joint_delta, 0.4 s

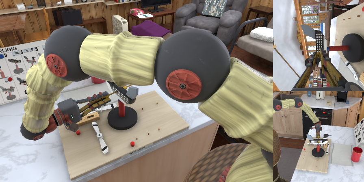R joints -34 62 21 64 -64 106 61, 622 113 199, 7 -100 0, 1 0 -100, 13. Torso joints 416. Base. Camera 31 328 692, 67 -43 -60, -55 -84 -2

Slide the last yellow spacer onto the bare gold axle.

R508493505509495493504487 B500500500
